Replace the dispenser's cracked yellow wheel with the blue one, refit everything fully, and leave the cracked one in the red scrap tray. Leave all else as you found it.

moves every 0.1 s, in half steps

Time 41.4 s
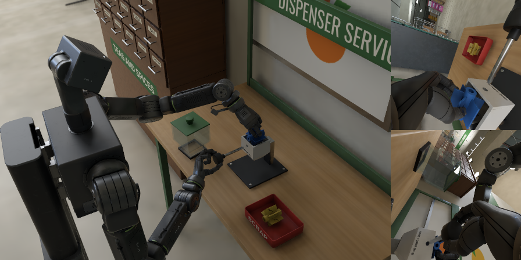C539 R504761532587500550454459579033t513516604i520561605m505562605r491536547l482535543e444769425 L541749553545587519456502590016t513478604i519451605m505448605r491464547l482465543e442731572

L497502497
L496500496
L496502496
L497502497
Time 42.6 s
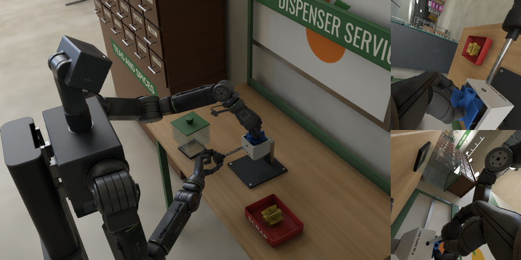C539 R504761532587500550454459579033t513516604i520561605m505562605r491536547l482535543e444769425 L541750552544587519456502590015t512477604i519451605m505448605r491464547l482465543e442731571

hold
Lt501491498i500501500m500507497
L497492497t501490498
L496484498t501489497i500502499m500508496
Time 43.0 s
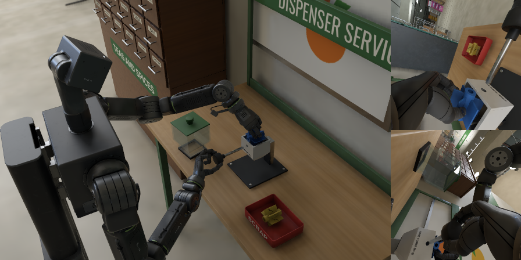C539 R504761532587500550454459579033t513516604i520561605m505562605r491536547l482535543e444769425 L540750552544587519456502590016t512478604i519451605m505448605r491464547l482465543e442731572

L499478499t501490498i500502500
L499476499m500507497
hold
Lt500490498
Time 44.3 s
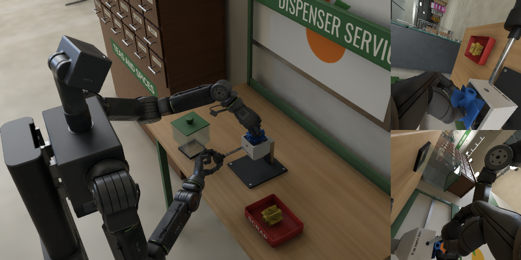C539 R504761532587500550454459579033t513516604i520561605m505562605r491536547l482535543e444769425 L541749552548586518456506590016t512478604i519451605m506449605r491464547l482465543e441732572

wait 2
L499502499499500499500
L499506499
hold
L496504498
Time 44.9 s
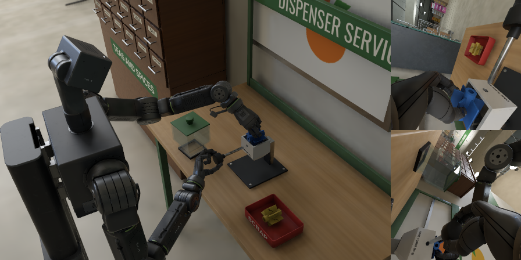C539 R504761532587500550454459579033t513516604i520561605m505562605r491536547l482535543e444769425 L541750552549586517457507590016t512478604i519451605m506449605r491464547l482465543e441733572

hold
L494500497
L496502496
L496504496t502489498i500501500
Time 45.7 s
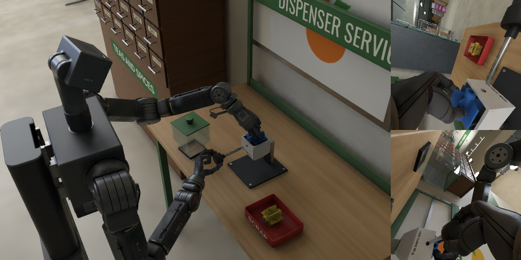C539 R504761532587500550454459579033t513516604i520561605m505562605r491536547l482535543e444769425 L540751552549586517457507590016t513477604i520451605m506449605r491464547l482465543e440733572

hold
hold
hold
L496490498t501489497i500503499m499508496
L496482498t501491498i500502499m499507497
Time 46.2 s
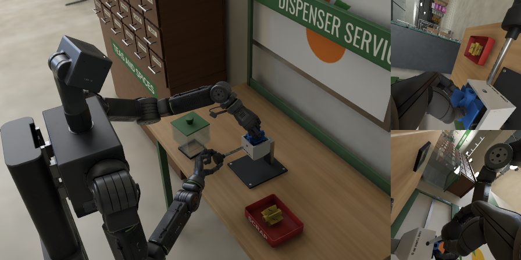C539 R504761532587500550454459579033t513516604i520561605m505562605r491536547l482535543e444769425 L540750552549586517457507590016t513478604i520451605m505449605r491464547l482465543e440733572

L497476497
L499478499
L499484499i500502500
hold
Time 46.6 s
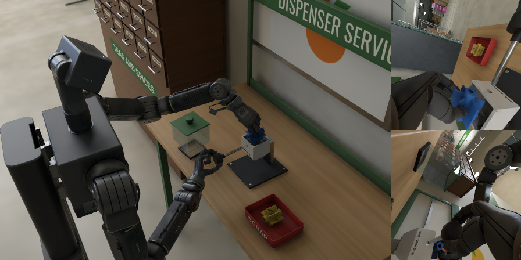C539 R504761532587500550454459579033t513516604i520561605m505562605r491536547l482535543e444769425 L540746552549586517457507590016t513478604i520451605m505449605r491464547l482465543e441732572

hold
hold
L500502500498502504500
L503506503496504507500
L501512501
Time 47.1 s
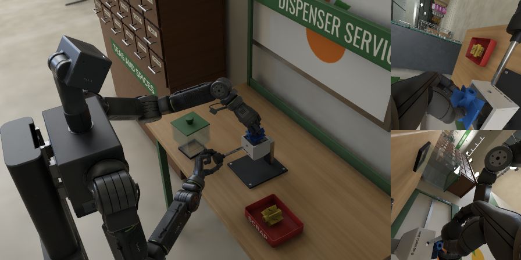C539 R504761532587500550454459579033t513516604i520561605m505562605r491536547l482535543e444769425 L540747552547587516457507590016t513478604i520451605m505449605r491464547l482465543e442731572

L500514500
Ri499485496m500484493 L499510499500502500500
hold
hold
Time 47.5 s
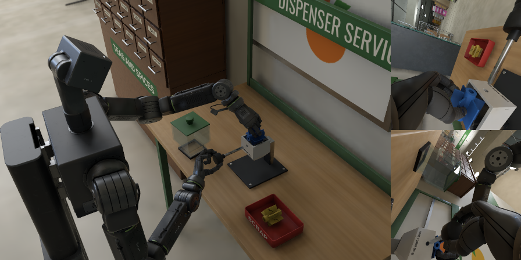C539 R504761532587500550454459579033t513516604i520561605m506562605r491536547l482535543e444769425 L541749553546587514459507591016t513478604i520451605m505449605r491464547l482465543e442731572

hold
hold
L497500497
L497502497
hold
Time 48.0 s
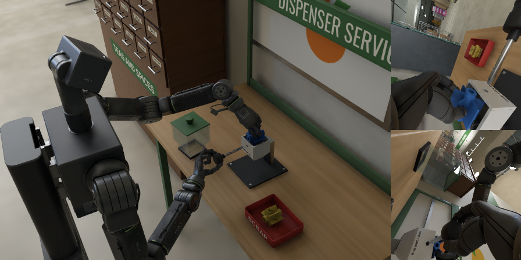C539 R504761532587500550454459579033t513516604i521561605m506562605r491536547l482535543e444769425 L541749552547587514459507591016t513478604i520451605m505449605r491464547l482465543e442731572

L499502499t499490498
L497502497
L496502496
L496502496
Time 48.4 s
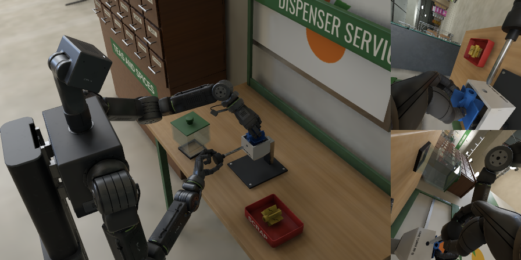C539 R504761532587500550454459579033t513516604i521561605m506562605r491536547l482535543e444769425 L540750552547587514459507591016t512478604i520451605m505449605r491464547l482465543e442732571

Rt503530490i497485496 L496504498
L497508500t501489498
L499512499t502488497m500508496
L499498499500500500500t502486496i500503499
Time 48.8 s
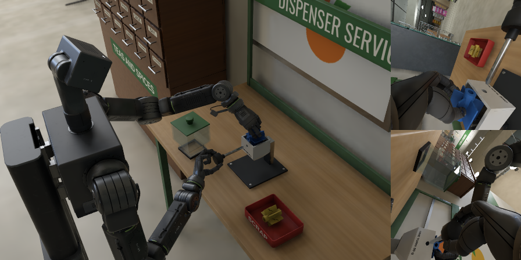C539 R504761532587500550454459579033t513515605i520561605m506562605r491536547l482535543e444769425 L541750552547587514458507591016t512478604i520452605m505449605r491464547l482465543e441732571

Lt502485496m500509495
Lt502486496
hold
hold
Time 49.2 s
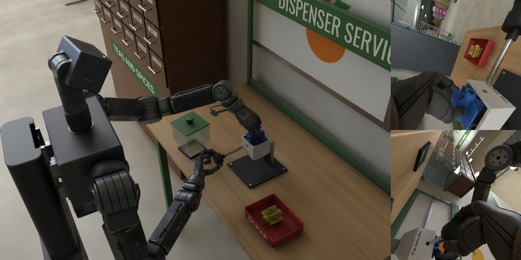C539 R504761532587500550454459579033t513515605i519561605m506562605r491536547l482535543e444769425 L541750552547587514459507591015t512477604i520451605m506449605r491464547l482465543e442732571

hold
L496492498t501491498i500501500m499507497
L496484498
L497478497
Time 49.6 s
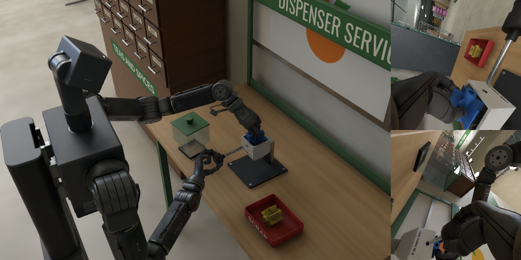C539 R504761532587500550454459579033t513515605i519561605m506562605r491536547l482535543e444769425 L540749552547587514459507591015t513478604i520451605m505449605r491464547l482465543e441732572

L499478499
L499484499
hold
hold
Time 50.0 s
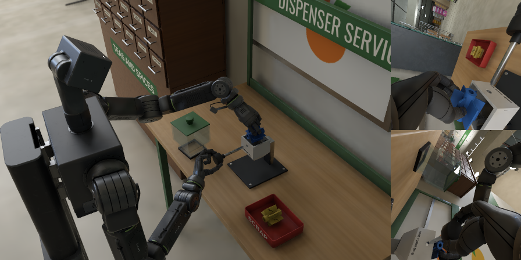C539 R504761532587500550454459579033t513515605i519561605m506562605r491536547l482535543e444769425 L540747552547587514459507591016t513478604i520451605m505449605r491464547l482465543e442731572

hold
L499500499497498500500
L500504500494496500500
L500510500
L499514499
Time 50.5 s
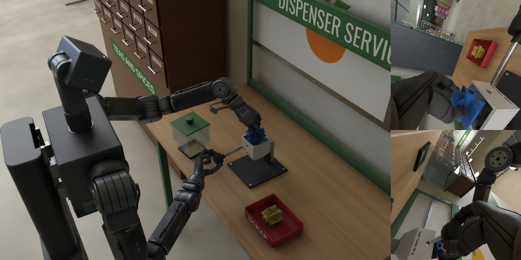C539 R504761532587500550454459579033t513515605i519561605m506562605r491536547l482535543e444769425 L540747552547588513457510590016t513478604i520451605m505449605r491464547l482465543e442731572

L499512499499500499500
hold
hold
hold
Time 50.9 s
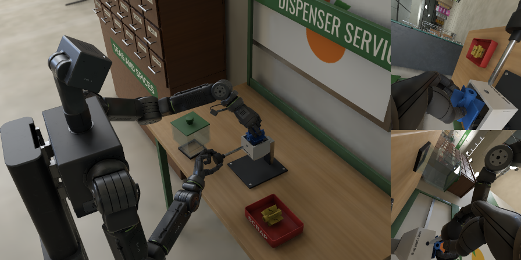C539 R504761532587500550454459579033t513515605i519561605m506562605r491536547l482535543e444769425 L541749553547587512457510590016t513478604i520451605m505449605r491464547l482465543e441732572

hold
L497500497
L497502497
L497504497
hold
L497502497
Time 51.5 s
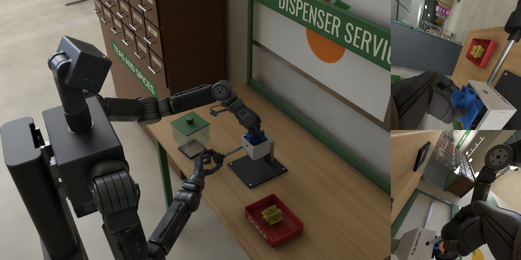C539 R504761532587500550454459579033t513515605i519561605m506562605r491536547l482535543e444769425 L540750552547587512457510590016t513478604i520451605m505449605r491464547l482465543e441733571

hold
L496502496
L497504497
L497508497t501489498
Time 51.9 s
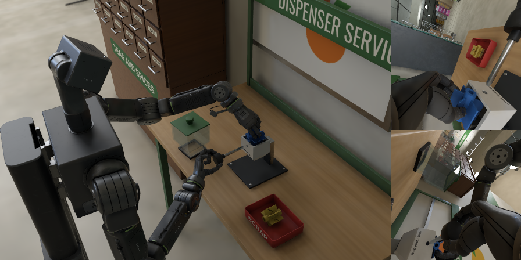C539 R504761532587500550454459579033t513515605i519561605m506562605r491536547l482535543e444769425 L540750552547587512457510590015t512478604i520451605m505449605r491464547l482465543e441733571

L499498499t502488497i500502500
Lt502486496m500508496
Li500503499
hold
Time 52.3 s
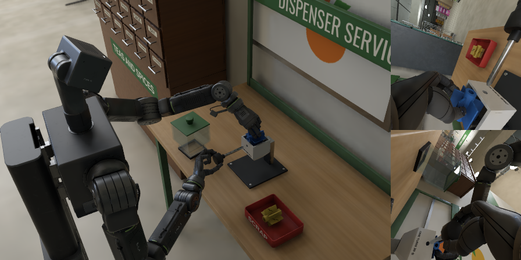C539 R504761532587500550454459579033t513515605i519561605m506562605r491536547l482535543e444769425 L540750552547587512457510590015t513477604i520451605m505449605r491464547l482465543e441733571

Li499503499
hold
Lt501488497
L497494497t501491498i500502500m499507497
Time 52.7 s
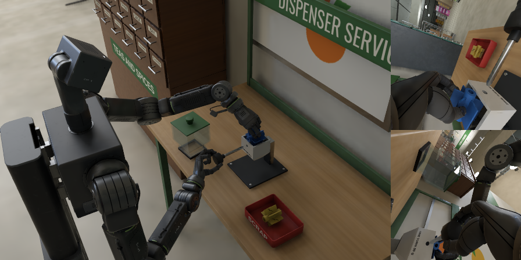C539 R504761532587500550454459579033t513515605i519561605m506562605r491536547l482535543e444769425 L540750552547587512457510590015t513477604i519451605m505449605r491464547l482465543e441733571

L497488497
L497482497501500499500
L497478500
L497482500
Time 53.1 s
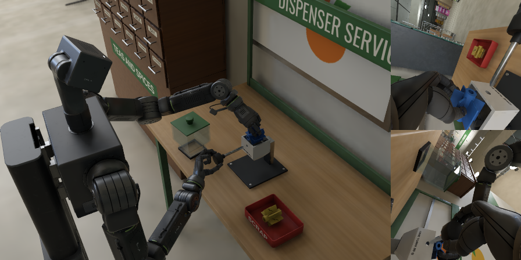C539 R504761532587500550454459579033t513515605i519561605m506562605r491536547l482535543e444769425 L540747552548587513457510590015t513478604i520451605m505449605r491464547l482465543e441732572

L499488499
hold
hold
hold
Rm499485495 L499502499499500501500
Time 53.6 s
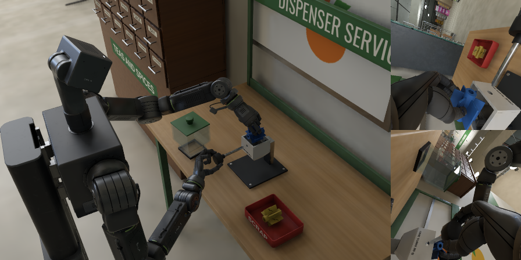C539 R504761532587500550454459579033t513515605i519561605m506562605r491536547l482535543e444769425 L540747552547587513457510590015t513478604i520451605m505449605r491464547l482465543e441731572

L500506500500502503500
L500510500
L500514500
L499510499
